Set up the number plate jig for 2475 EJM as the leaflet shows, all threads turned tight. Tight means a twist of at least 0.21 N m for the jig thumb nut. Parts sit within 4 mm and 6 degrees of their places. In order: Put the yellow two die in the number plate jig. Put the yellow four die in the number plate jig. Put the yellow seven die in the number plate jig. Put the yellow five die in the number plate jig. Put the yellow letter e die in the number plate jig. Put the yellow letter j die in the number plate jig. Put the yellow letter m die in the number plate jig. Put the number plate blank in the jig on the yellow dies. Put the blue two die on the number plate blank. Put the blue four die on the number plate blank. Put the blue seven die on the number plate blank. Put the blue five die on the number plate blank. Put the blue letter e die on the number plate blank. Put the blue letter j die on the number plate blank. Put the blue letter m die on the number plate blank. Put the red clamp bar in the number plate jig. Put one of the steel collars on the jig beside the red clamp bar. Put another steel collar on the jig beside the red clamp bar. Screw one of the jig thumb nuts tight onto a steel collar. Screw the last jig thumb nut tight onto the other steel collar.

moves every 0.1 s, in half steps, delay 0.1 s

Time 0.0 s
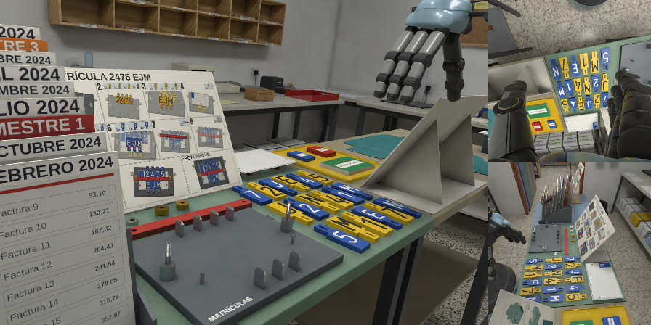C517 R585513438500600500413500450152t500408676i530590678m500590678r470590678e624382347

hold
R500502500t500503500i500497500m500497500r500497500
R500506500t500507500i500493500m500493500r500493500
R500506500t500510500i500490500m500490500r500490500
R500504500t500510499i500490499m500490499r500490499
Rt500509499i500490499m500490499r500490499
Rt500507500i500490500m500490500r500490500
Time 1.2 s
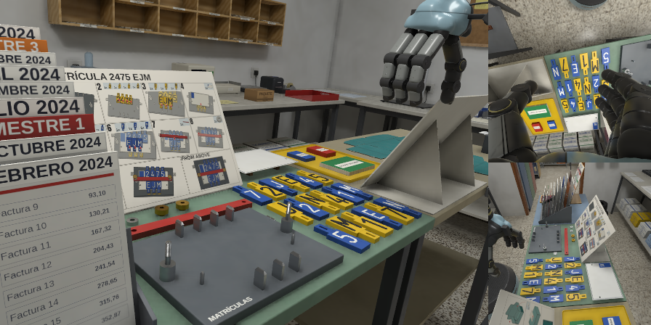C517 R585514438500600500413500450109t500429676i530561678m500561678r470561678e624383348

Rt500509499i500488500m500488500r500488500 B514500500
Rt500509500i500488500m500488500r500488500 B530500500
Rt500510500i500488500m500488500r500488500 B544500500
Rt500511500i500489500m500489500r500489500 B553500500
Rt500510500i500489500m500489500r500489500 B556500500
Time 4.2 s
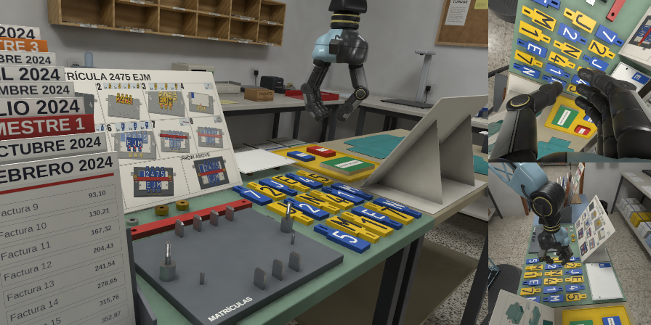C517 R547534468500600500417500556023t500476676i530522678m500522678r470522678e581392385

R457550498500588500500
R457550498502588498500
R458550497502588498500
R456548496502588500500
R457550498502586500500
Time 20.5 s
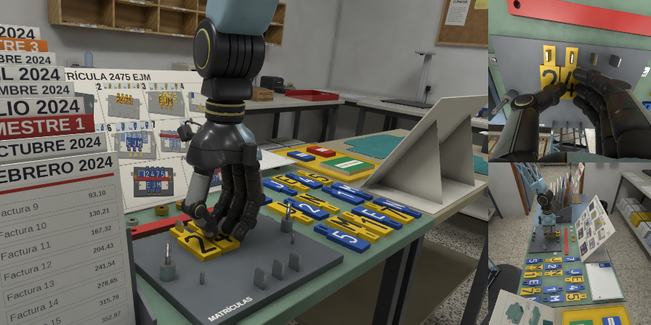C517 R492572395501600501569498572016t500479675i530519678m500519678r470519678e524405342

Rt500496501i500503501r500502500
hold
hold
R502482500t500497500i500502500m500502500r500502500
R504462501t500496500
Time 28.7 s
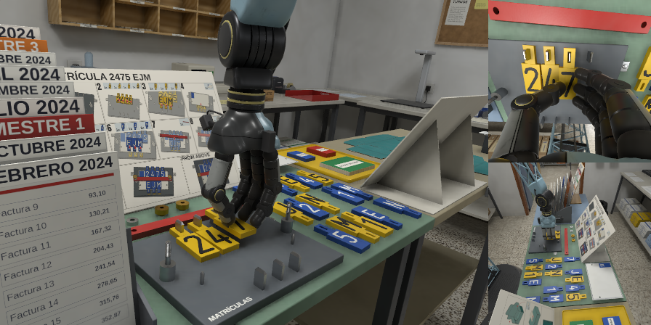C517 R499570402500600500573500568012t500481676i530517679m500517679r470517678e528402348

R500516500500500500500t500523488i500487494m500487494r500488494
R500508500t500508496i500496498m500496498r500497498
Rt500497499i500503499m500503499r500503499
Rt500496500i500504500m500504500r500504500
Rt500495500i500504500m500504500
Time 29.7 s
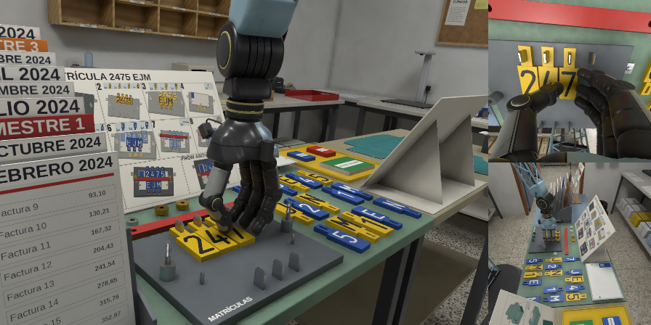C517 R499570402500600500573500568023t500476676i530522678m500522678r470522678e528403349

R512462538t500499500
R522466566
R531480591
R537488601
R540496603
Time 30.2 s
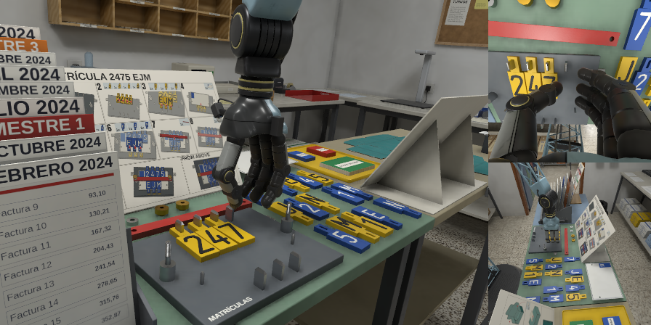C517 R505564419500600500573500568024t500475676i530522678m500523678r470522678e533402356

R542500604
R544502602
R547502601
R547500601
R551502600
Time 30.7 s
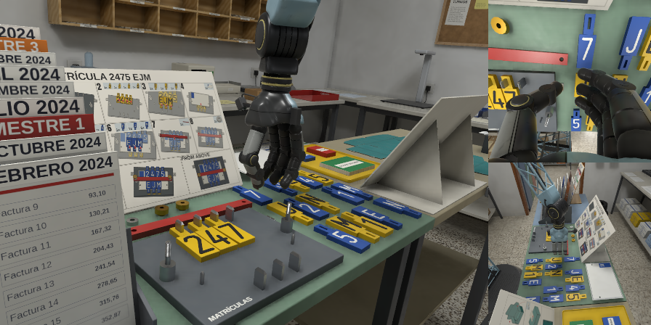C517 R517564448500600500573500569024t500475676i530522678m500523678r470522678e539409372

R554502598500498500500
R556502597
R556502595
R559502593
R561502592
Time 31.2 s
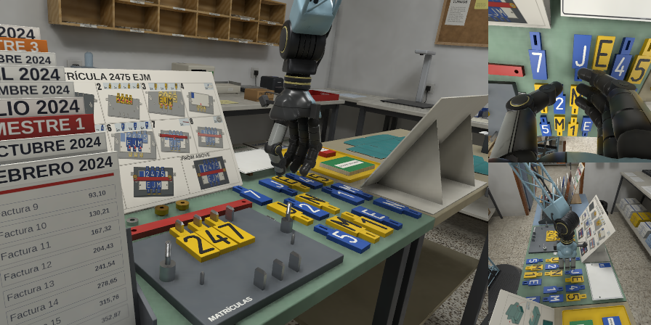C517 R531564470501600499572500569024t500475676i530522678m500523678r470522678e547417388

R563504592
R564504590
R566506587
R564506580
R560512571
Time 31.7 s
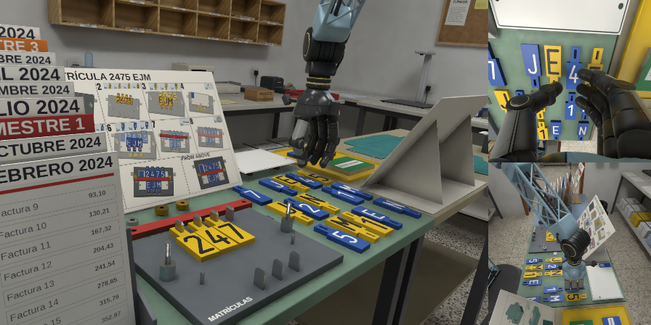C517 R549566495501600499572500569024t500475676i530522678m500523678r470522678e557427402

R543516553
R527520533
R511514513
hold
hold
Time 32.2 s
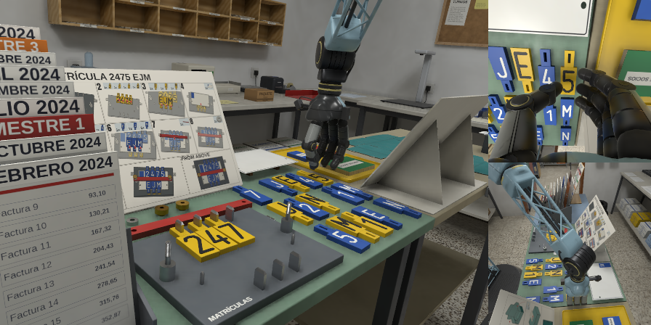C517 R554569501500600499572500569024t500475676i530522678m500523678r470522678e561433407

R500500500
hold
R502510500502500502500
R502518498
R503526497
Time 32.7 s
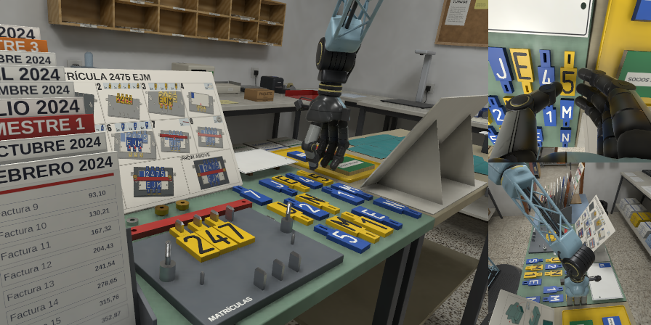C517 R554571501499600500572500569024t500475676i530522678m500523678r470522678e562434408

R500526498
R500522498
R502514500t500502500i500498500m500498500r500498500
R500508500t500505500i500494500m500495500r500495500
R500506500t500505500
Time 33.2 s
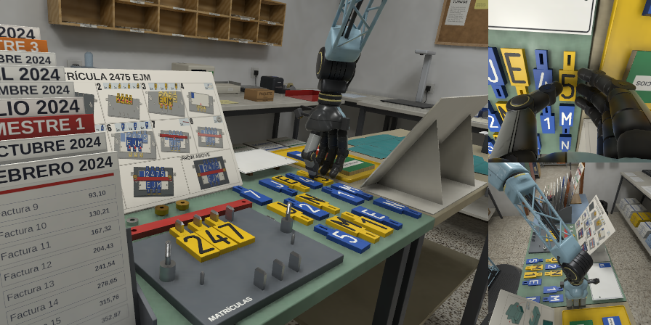C517 R554576501499600500572500569019t500478676i530519678m500520678r470520678e562436409

Rt500505500i500494500m500495500r500495500
R500502500t500505500i500494500m500495500r500495500
Rt500506500i500494500m500495500r500495500
Rt500506500i500499499m500499500r500500499
Rt500506498i500495498m500496499r500496499
Rt500518492i500489495m500490496r500490496
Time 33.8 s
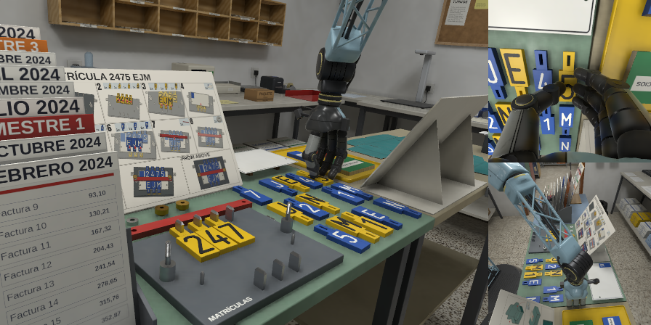C517 R554576501499600500572500569012t500482677i530517679m500517679r470517679e562436409

R500500500t500528485i500482493m500484493r500483494
R498486498t500532482i500480491m500482492r500481492
R492468490e488478483
R474456469
R455460447
R438470429
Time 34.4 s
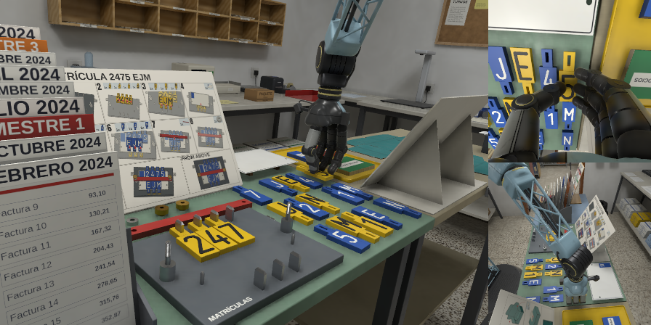C517 R551570497499600501572500569012t500482677i530516679m500517679r470517679e558429403

R435478417
R433484409
R433486407
R437490406
R439492406
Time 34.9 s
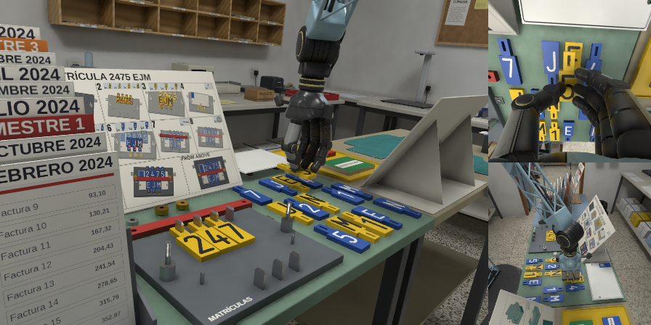C517 R534565475499600501572500569012t500482677i530516679m500517679r470517679e548417389

R444492405
R444490403
R449490398
R449490398
R454492397
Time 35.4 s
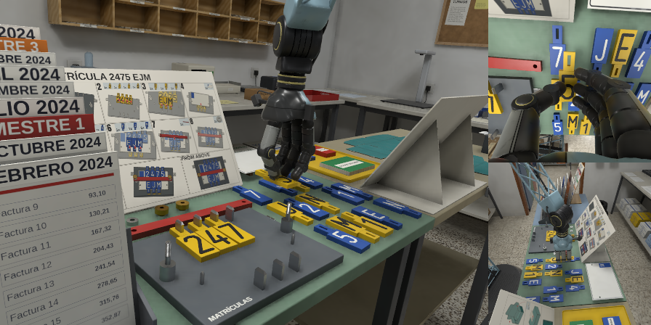C517 R520563449499600501572500569012t500482677i530516679m500517679r470517679e541407373

R456490398
R458492394
R462492395
R465496400
R471500409
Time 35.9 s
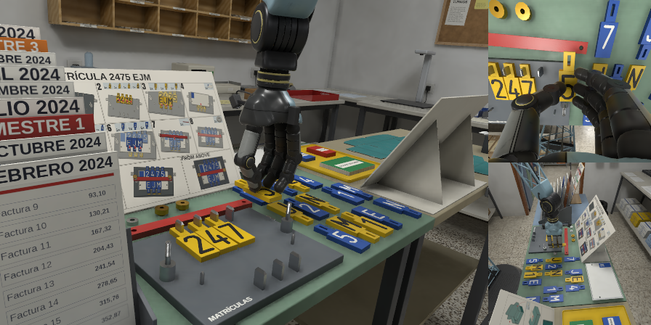C517 R509561423499600501572500569012t500482677i530516679m500517679r470517679e536399356

R479510430
R488516454
R496514481
hold
hold
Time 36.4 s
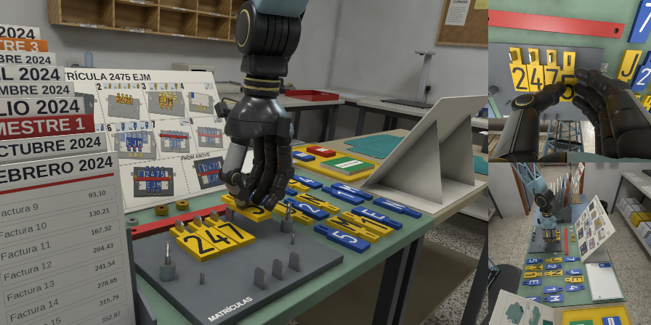C517 R505564410499600500572500569012t500482677i530516679m500517679r470517679e534399351

hold
R500502498
R502506498500502498500
R502512500
R500516500
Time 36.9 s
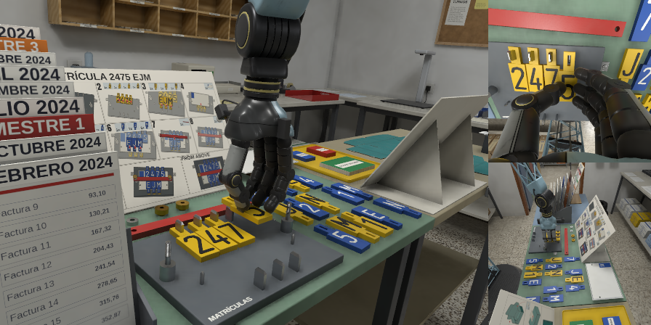C517 R505565409500600500573499568012t500482677i530516679m500517679r470517679e533400351

R500520500
R502522500
R500524500
R500524500t500531483i500480492r500482492
R500518500t500523488i500486494m500487494r500487494
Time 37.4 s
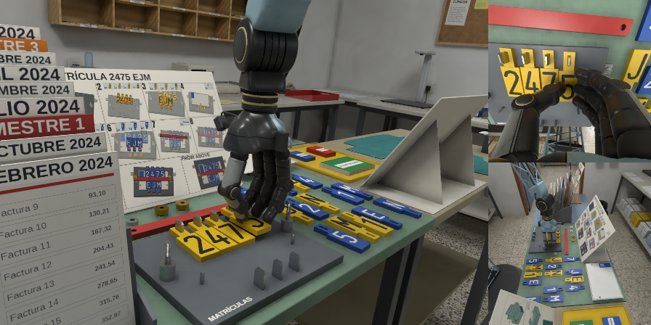C517 R505571409500600500573499568012t500482677i530516679m500517679r470517679e531403354

Rt500508495i500496497m500497497r500496497
R502502500t500497499i500503499m500503499r500503499
Rt500496500i500504500m500504500r500504500
Rt500495500i500505500m500504500
R500500500t500497500i500503500
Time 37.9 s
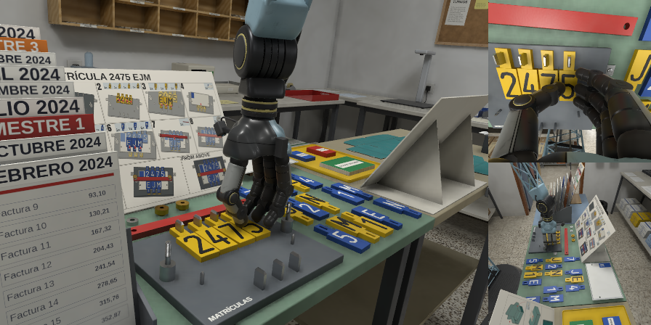C517 R505572409500600500573500568018t500479676i530520678m500520678r470520678e531404355

Ri500501500m500501500
hold
R500498502t500497500i500502500m500502500r500502500
R500486510500496500500t500496501
R501476523500486500500
R503476548500464500500t500499500
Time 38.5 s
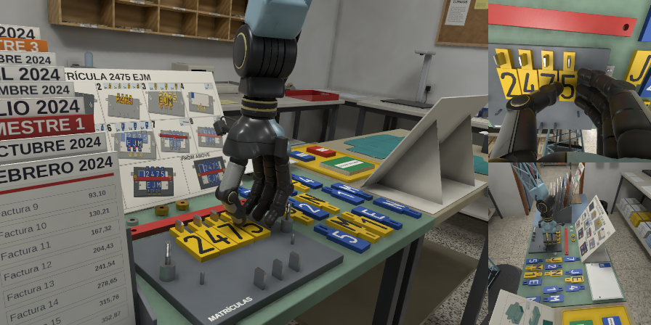C517 R505569411500600501570499571024t500475676i530523678m500522678r470522678e532403355

R506482571500440500500
R508490584498424500500
R510494582498416500500
R511496578498414502500
R514498575500414502500
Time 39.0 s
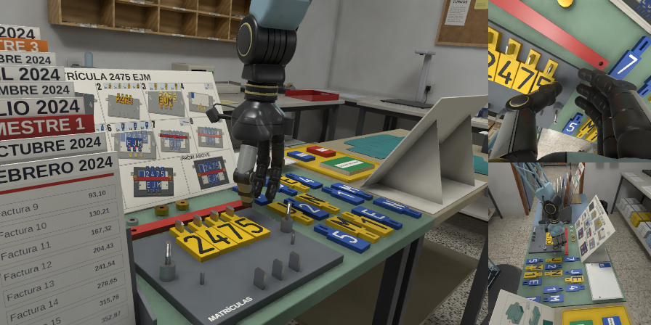C517 R507567429501600500520500598024t500475676i530523678m500523678r470522678e542405371

R517498571500414502500
R515498567500412500500
R516498565500412500500
R518500564500414502500
R520498564500414502500
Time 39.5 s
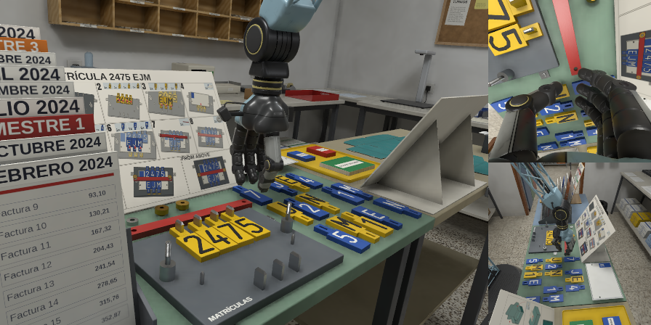C517 R511566448500600500438500579024t500475676i530523678m500523678r470522678e555409387

R522498565500414502500
R523498563500414500500e550524550
R527500563500414500500e551526548
R529498564500414500500
R532500565500414500500
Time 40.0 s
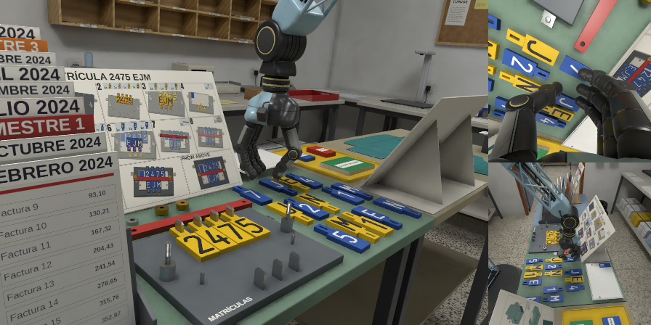C517 R518566465500600500401500513024t500475676i530523678m500523678r470522678e569416401

R534500567500414502500
R535502570500414502500
R539504570500418500500
R540508567500426500500
R533514553500446500500
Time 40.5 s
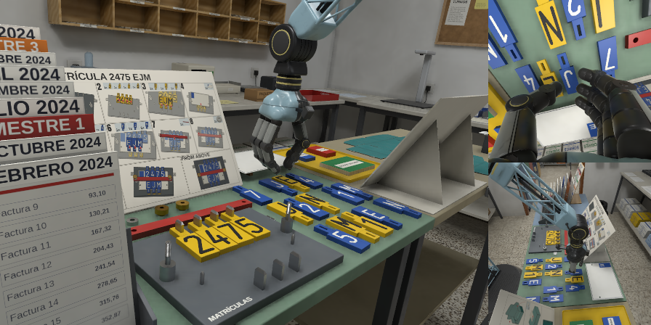C517 R527566483500600500418500443024t500475676i530523678m500523678r470522678e584426412

R525518536500466500500
R511514517502484500500
R503506505502494500500
hold
hold
